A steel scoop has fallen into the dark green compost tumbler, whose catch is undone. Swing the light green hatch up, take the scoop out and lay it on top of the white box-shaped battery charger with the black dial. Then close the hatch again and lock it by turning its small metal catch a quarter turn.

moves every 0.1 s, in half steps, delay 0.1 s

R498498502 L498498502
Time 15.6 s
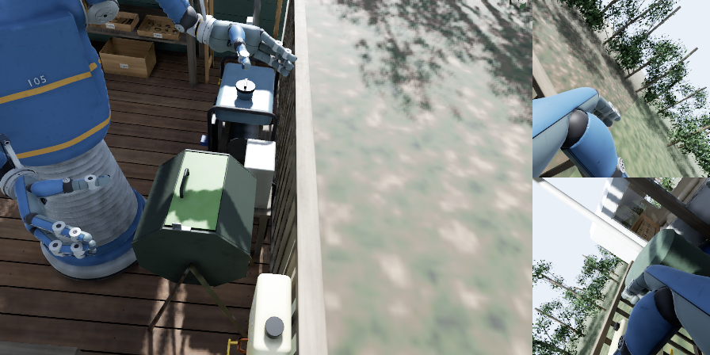C548 R410685379600501507507502400153t526483696i537667699m507668700r478668694e308595380 L516638496558514419422482441154t526517696i537333699m507332700r478331694e389543514

R498494502 L498494502
R498482502e500484500 L498482502e503486497
R498464502e500466500 L498462502e503468497
R498444502e500448500 L498442502e498448498
R498430502e496432501 L498428502e493436503
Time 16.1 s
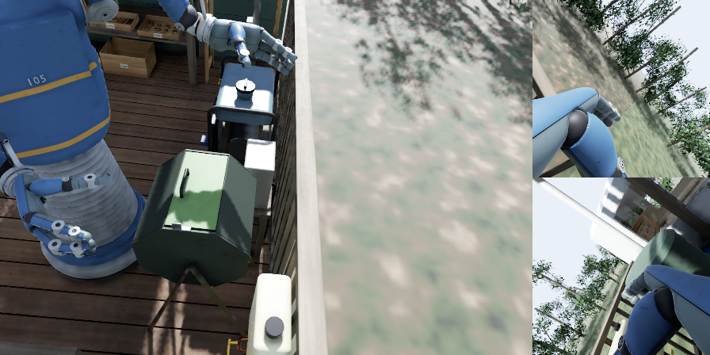C548 R410682379600501507507502400153t526483696i537667699m507668700r478668694e308593380 L516636496558514419422482441154t526517696i537333699m507332700r478331694e389541514

R498428502e496432501 L496428501e493436503
R498432502e498434502 L496432501e498438502
R498436502e500438500 L498438502e500442498
R498442500e502444500 L498442502e505444497
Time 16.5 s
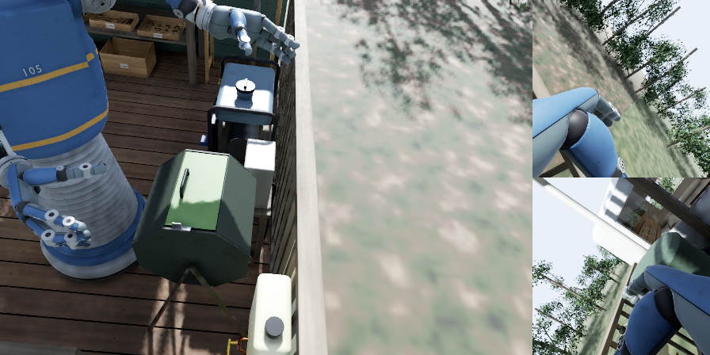C548 R410672379600501507507502400153t526483696i537667699m507668700r478668694e307583380 L516625496558514419422482441154t526517696i537333699m507332700r478331694e388531515

R498444502e502448498 L498444502e508448494
R498456502e509458498 L498454502e515452487
R498470502
L498486502
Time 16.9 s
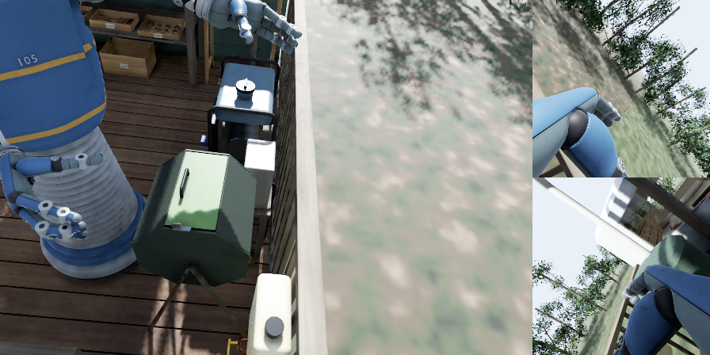C548 R410663379600501507507502400153t526483696i537667699m507668700r478668694e307574380 L516616496558514419422482441154t526517696i537333699m507332700r478331694e388522514

hold
R498498502
hold
hold
hold
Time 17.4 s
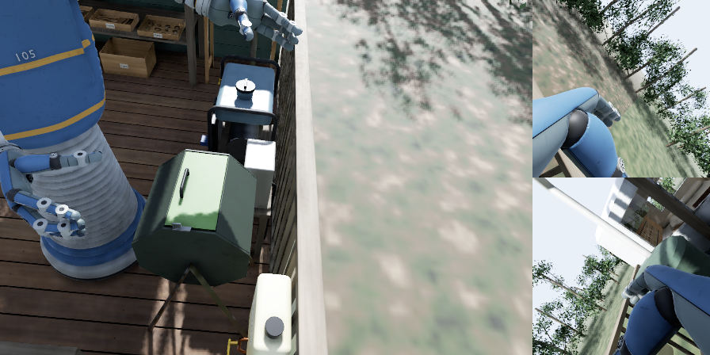C548 R410662379600501507507502400153t526483696i537667699m507668700r478668694e308572380 L516615496558514419422482441154t526517696i537333699m507332700r478331694e389520513

hold
Li501500500r500502500
Li502500500m501500500r500531500
Li504500500m503500500r501581479
Lm504500500r503598432
Lr503568417
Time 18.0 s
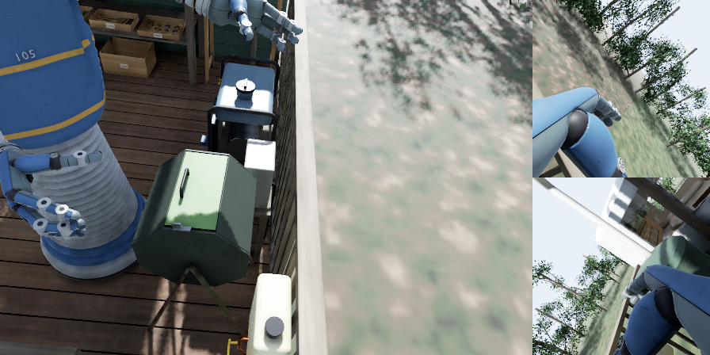C548 R410662379600501507507502400153t526483696i537667699m507668700r478668694e308572380 L516615496558514419422482441154t526517696i540333699m509332700r478390685e389520514

Lr503524436
Lr501502480
Lr501500493
Rt500504501i500496501m500496500r500496500 L498502500t500496501i501508501m500504500
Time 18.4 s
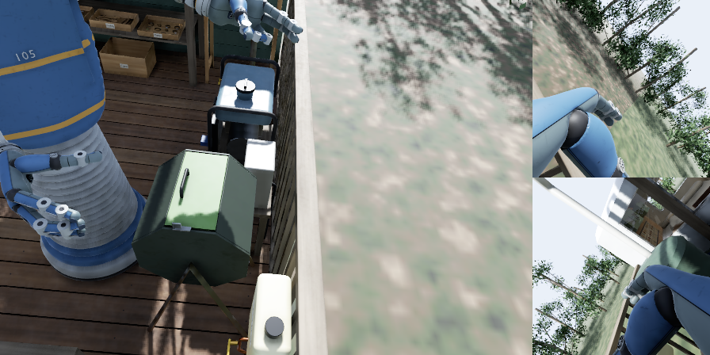C548 R410662379600501507507502400153t526483696i537667699m507668700r478668694e308572380 L516615496558514419422482441154t526518696i541333699m511332700r482436610e389520514

Rt500511502i500489501m500488500r500488500 L507524487496506499500t500488502i501516501m500512500r500499496
Ri500488501m500488500r500488500 L517554471494514499500m500512500
Rt500514500i500488500m500488500r500488500 L525590454490522498500t500486501i500512500m500512500e638562488
Rt500511500i500489500m500488500r500488500 L525616444486524497500t500489500i500512500m500512500e659588476
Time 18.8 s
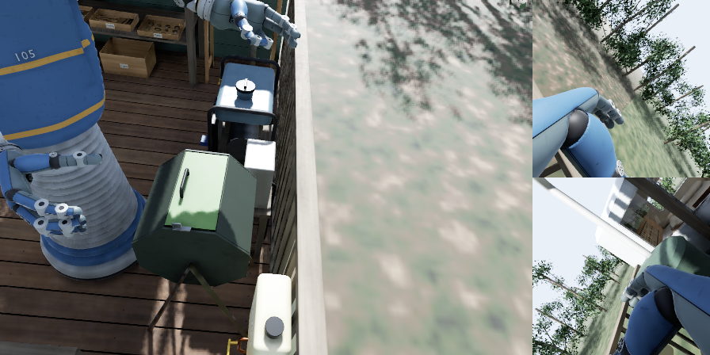C548 R409662379600501507507502400136t527493698i537655700m507656700r478657694e308572380 L517619494555513417419481444134t526506698i542349700m511344700r482435607e394521513

Rt500510500i500489500m500488500r500488500 L510630439486520497500t500490500i500512500m500512500e650608460
Rt500512500i500489500m500488500r500488500 L489636440486514497500t500491499i500512500m500512500e629620447
Rt500511500i500489500m500488500r500488500 L464636441488506497500t500490500i500512500m500512500e597622436
Rt500510500i500489500m500488500r500488500 L445634444490500498500t500490500i500512500m500512500e570622428
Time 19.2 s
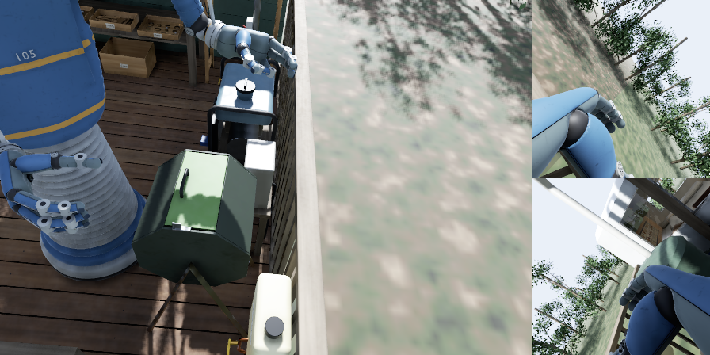C548 R410662379600501507507502400107t527508698i537641700m507642700r478642694e308572380 L519638484546506411413480454106t527493698i542363700m511358700r482435607e416535509

Rt500509500i500489500m500488500r500488500 L430628445492494500500t500489500i500512500m500512500e542614423
Rt500509500i500489500m500488500r500488500 L420622447493490503500t500490500i500512500m500512500e520604422
Rt500509500i500488500m500488500r500488500 L409616449497486505500t500490500i500512500m500512500e499590424
Rt500509500i500488500m500488500r500488500 L400612451500484508500t500490500i500512500m500512500e484578427
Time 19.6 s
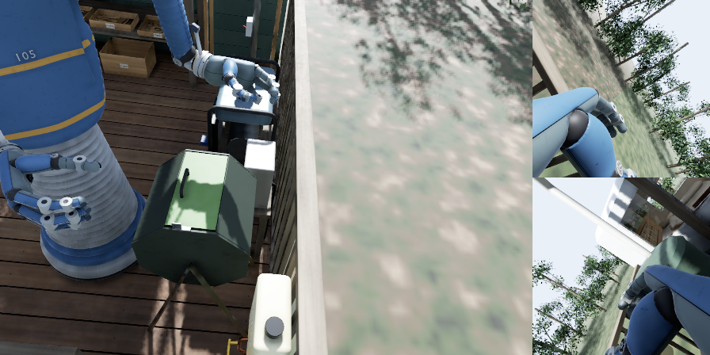C548 R410662379600501507507502400081t527519698i537627700m507627700r478627694e308572380 L509657475549502413415478452078t527480698i542379700m511374700r482435607e425553498

Rt500509500i500488500m500488500r500488500 L392606453505482513500t500490500i500512500m500512500e466560431
Rt500510500i500487500m500488500r500488500 L385600454507482516500t500490500i500511500m500512500
Rt500510500i500487500m500488500r500488500 L381592457510480521500t500490500i500506500m500512500
Rt500511500i500494500m500494500r500495500 L376586460513480525500t500489500i500503500m500505500
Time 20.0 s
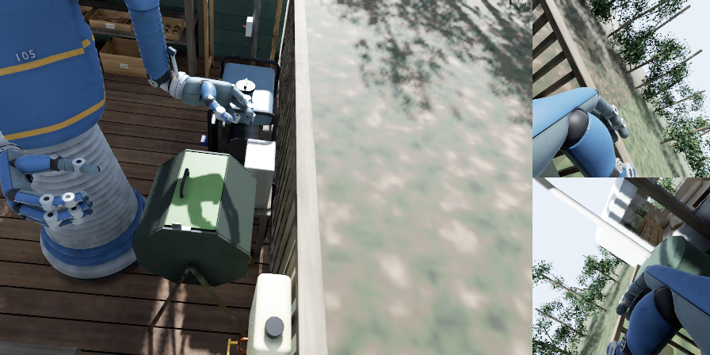C548 R410662379600501507507502400055t527530698i537611700m507611700r478611694e308572380 L494674468558506419422475442051t527468698i542393700m511389700r482435607e421564486

Rt500511500i500494500m500495500r500495500 L373580463516482530500t500489500m500504500e469494485
Rt500512500m500496500r500497500 L370574469517484533500t500497499i500503499m500502499r500500499e487486501
Rt500506498i500493498m500496499 L367570472521488535500t501488497i499508498m500509498r500500496e490480506
Rt500503500i500499500m500498500 L368566476522490538500t500497500i500502500m500501500r500501500
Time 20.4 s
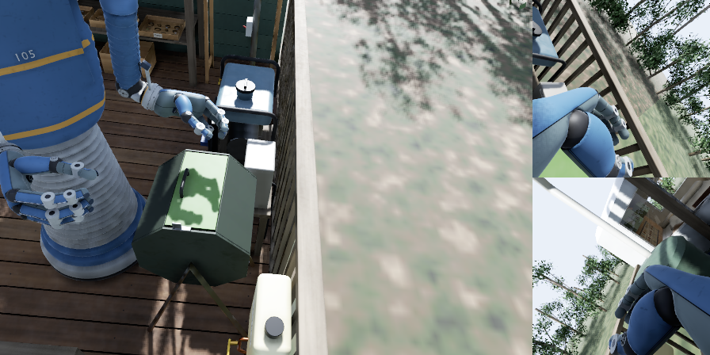C548 R409662379600501507507502400034t527544698i537604700m507604700r478605694e308572380 L475687463566522428435469431037t527458698i542396699m511395699r482435606e415565481

Rt500506498i500497499m500498499 L367562482522494540500t500488498i499504499m500504499r500500498
Rt501515497i500493499m500496499 L365560488524496540500t499503501i500495501m500496501r500500502
Rt500501500i500499500m500499500 L366562494524500540500t499503501
Rt500505499i500498499m500499500 L369564501524502538500r500500502
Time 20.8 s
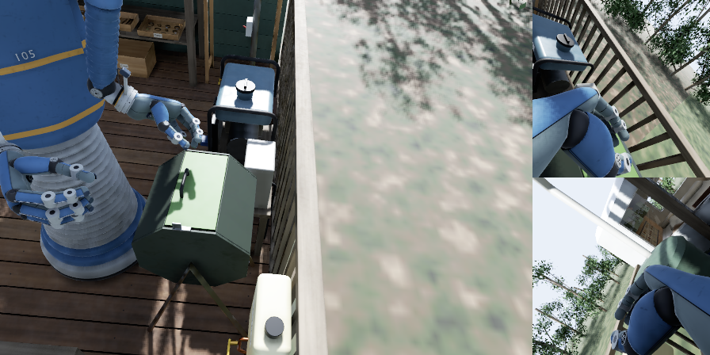C548 R409662379600501507507502400019t527554696i537597698m507601699r478604694e308572380 L454699461564543436446466423028t527451697i541398699m511397699r482435605e412562482

Rt499492502i500506501m500503501 L373568508524504538500
L376570513524506538500
L381576520524510538500
L384580523523512536500
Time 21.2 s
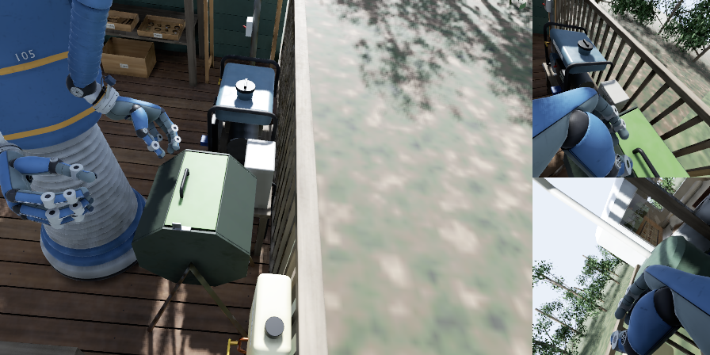C548 R409662379600501507507502400028t527548697i537602699m507603699r478604694e308572380 L434710463553563443452467419034t526456698i541395699m511395699r482436606e411562481

L391586529521514535500
L396592534521516535500
L403598540521518535500
L408602545519520535500
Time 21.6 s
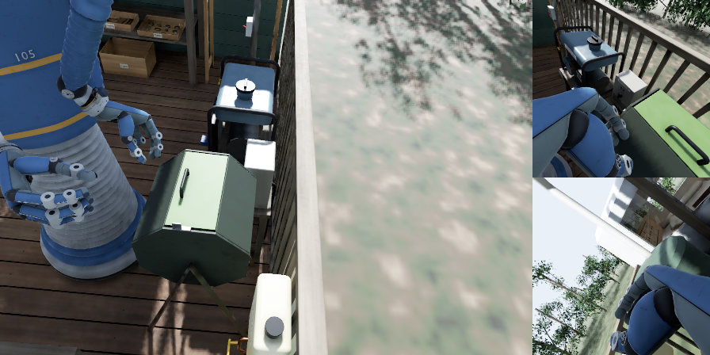C548 R409662379600501507507502400029t526547698i537603699m507603699r478604694e308572380 L416724467537577448453468418034t526456698i541395699m511395699r482436606e412568478

L417608551517522535500
L428612556515526534500
L443618561513530532500
L458624566510536527500
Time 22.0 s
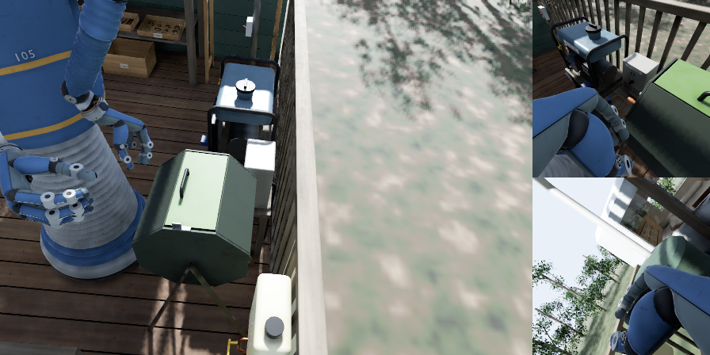C548 R409662379600501507507502400029t526547698i537603699m507603699r478604694e308572380 L402742474517586452449466421035t526456698i541395699m511395699r482436606e416581475

L478626569503540521500
L495622569499544514500
L507604561494540507500
L509582549493534503500
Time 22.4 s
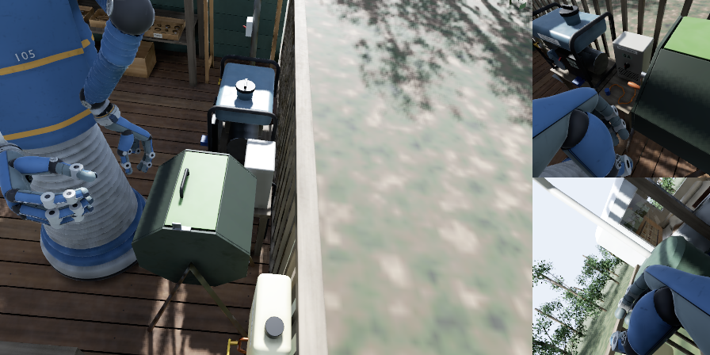C548 R409662379600501507507502400029t526547698i537603699m507603699r478604694e308572380 L397761484497587452437461433035t526456698i541395699m511395699r482436606e423600474

L507550532
L504526519
L502508509502504498500
hold
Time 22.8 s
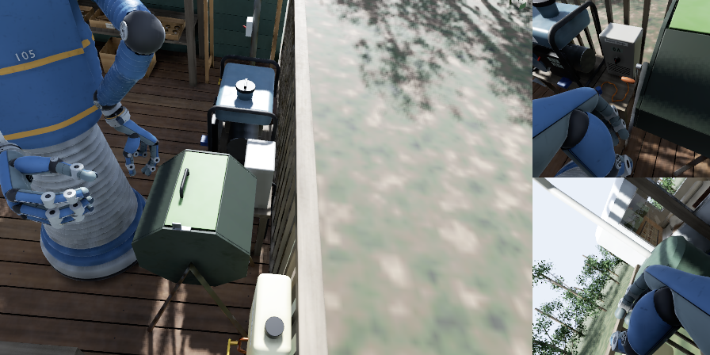C548 R409662379600501507507502400029t526547698i537603699m507603699r478604694e308572380 L398770489490586449430458442035t526456698i541395699m511395699r482436606e428614476

hold
hold
hold
hold
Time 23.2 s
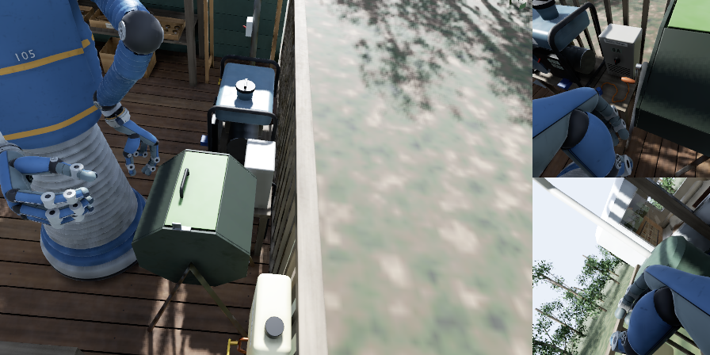C548 R409662379600501507507502400029t526547698i537603699m507603699r478604694e308572380 L398770489490586451429459442035t526456698i541395699m511395699r482436606e427614476

R497498503
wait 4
Le527506518
Le552520541
Le578532563
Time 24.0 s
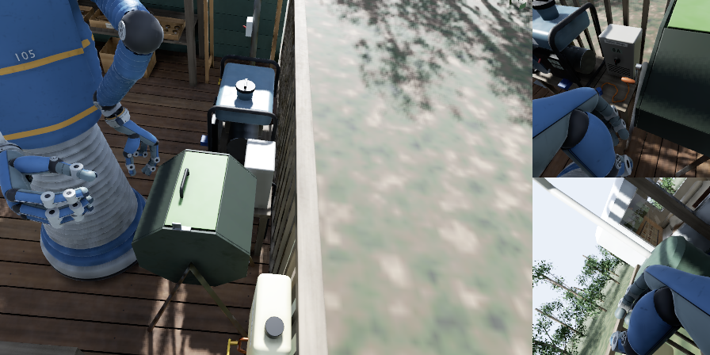C548 R409662379600501507507502400029t526547698i537603699m507603699r478604694e308572380 L398770489490586451429459442035t526456698i541395699m511395699r482436606e427614476

R499498504 Le582540572
Le588544581
Le582548584
Le580552590
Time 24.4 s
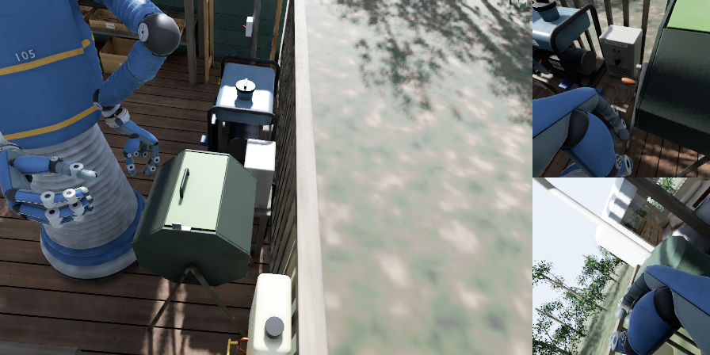C548 R409662379600501507507502400029t526547698i537603699m507603699r478604694e308572380 L398770489490587452429460442035t526456698i541395699m511395699r482436606e438619485

Le573556592
Le569556594
Le562560596
Le558562599
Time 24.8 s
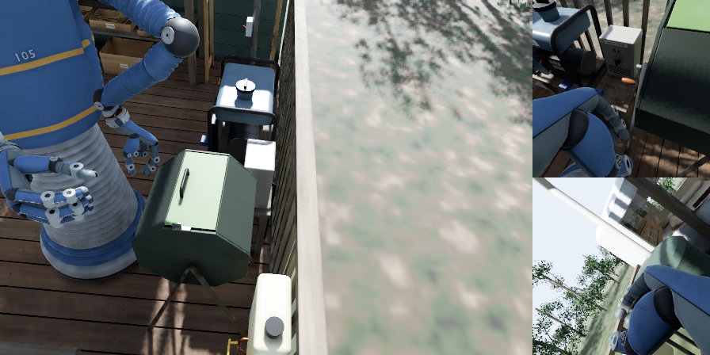C548 R409662379600501507507502400029t526547698i537603699m507603699r478604694e308572380 L398770489490587452429460442035t526456698i541395699m511395699r482436606e450626498

Le550562597
Le545562598
Le540562597
Le533564598
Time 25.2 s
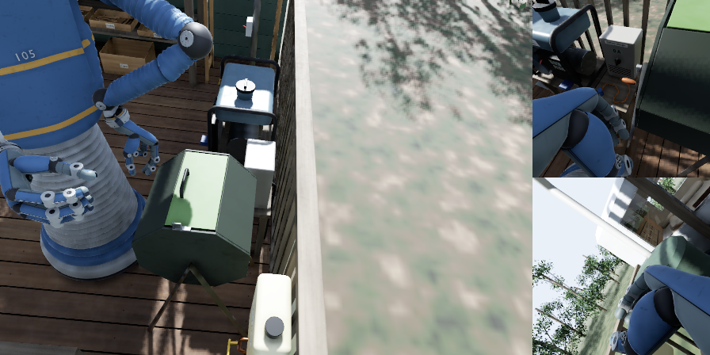C548 R409661380600501507507502400029t526547698i537603699m507603699r478604694e308572380 L398770489490587452429460442035t526456698i541395699m511395699r482436606e457635512

Le527564596
Le523564597
Le517564596
Le511564595
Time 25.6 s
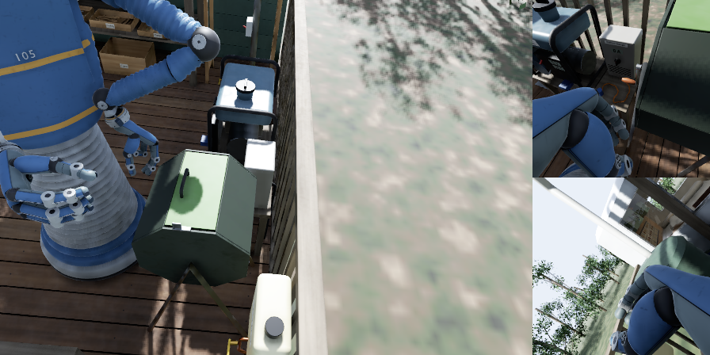C548 R409661380600501507507502400029t526547698i537603699m507603699r478604694e308572380 L398770489490587452429460442035t526456698i541395699m511395699r482436606e462645526

Le506564592
Le502562591
Le497562587
Le493560587
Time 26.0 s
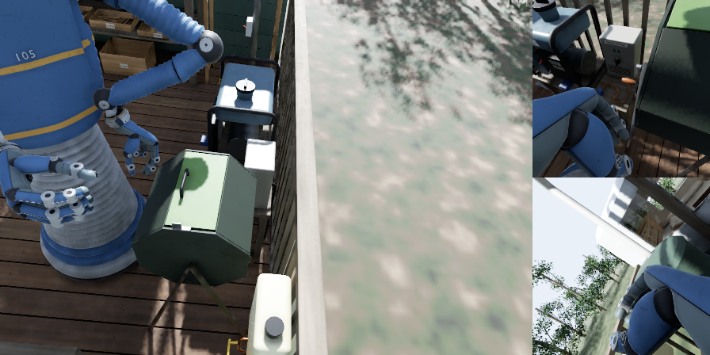C548 R409662380600501507507502400029t526547698i537603699m507603699r478604694e308572380 L398770489490587452429460442035t526456698i541395699m511395699r482436606e463654539

Le489560584
Le486558581
Le482556578
Le479554575
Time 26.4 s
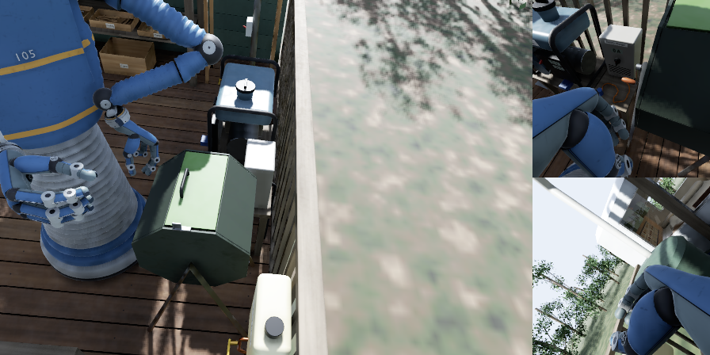C548 R409662380600501507507502400029t526547698i537603699m507603699r478604694e308572380 L398770489490587452429460442035t526456698i541395699m511395699r482436606e462664552

Le475554574
Le474554572
Le470552569
Le469550567
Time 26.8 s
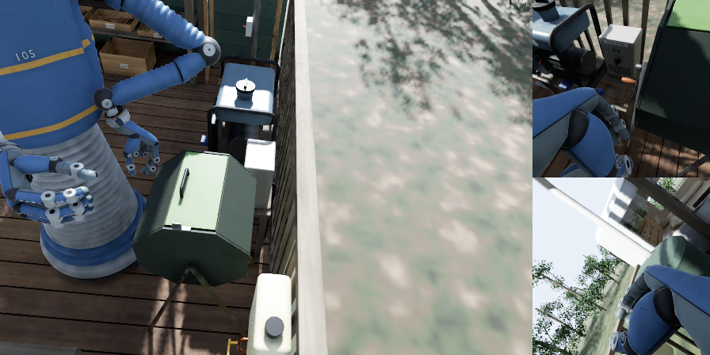C548 R409662380600501507507502400029t526547698i537603699m507603699r478604694e308572380 L398770489490587452429460442035t526456698i541395699m511395699r482436606e458672562

Le465550564
Le463548563
Le462548561
Le458546558
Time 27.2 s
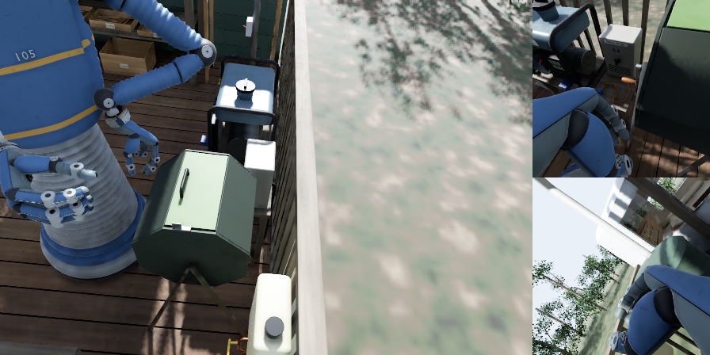C548 R409662380600501507507502400029t526547698i537603699m507603699r478604694e308572380 L398770489489587452429459442035t526456698i541395699m511395699r482436606e453679572

Le457546556
Le455546555
Le453544553
L500500502e449544552
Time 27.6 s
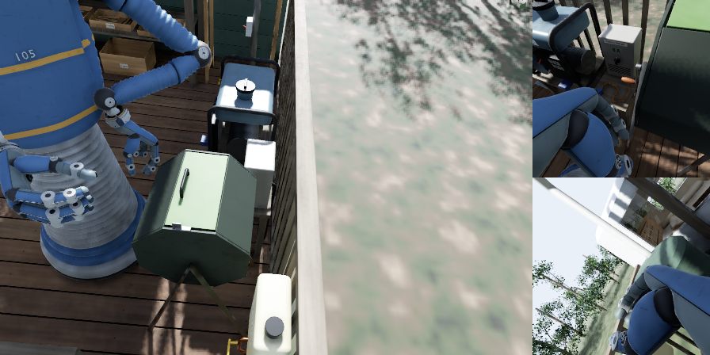C548 R409662380600501507507502400029t526547698i537603699m507603699r478604694e308572380 L398770489489587452429459442035t526456698i541395699m511395699r482436606e447686580

Le448544550
Le444544549
Le442542546
Le439542544
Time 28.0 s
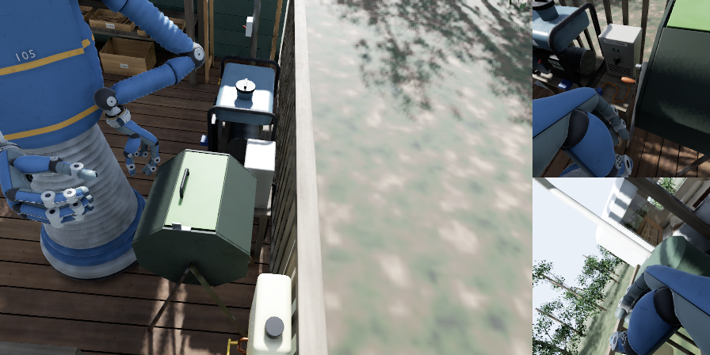C548 R409662380600501507507502400029t526547698i537603699m507603699r478604694e308572380 L398770489489587452429459442035t526456698i541395699m511395699r482436606e439693588

Le449534536
hold
hold
hold
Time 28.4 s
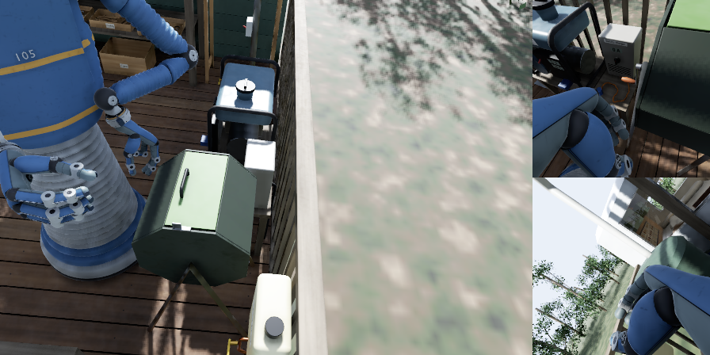C548 R409662380600501507507502400029t526547698i537603699m507603699r478604694e308572380 L398770489489587451429459442035t526456698i541395699m511395699r482436606e431698594

hold
L498500502
hold
R500502502498500502500
R503506505497500503500e502506498
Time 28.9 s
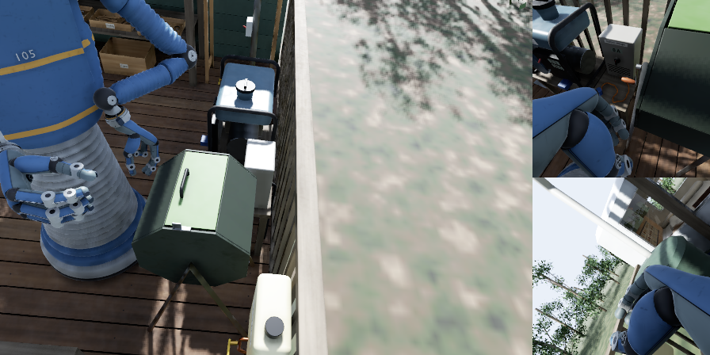C548 R409662380600501507507502400029t526547698i537603699m507603699r478604694e308572380 L398770489490586451429459442035t526456698i541395699m511395699r482436606e430699595

R508510508495500505500e503508497
R512514511494500509500e501512496
R515520514492500510500e503514495
R518524519489498514500e503516495
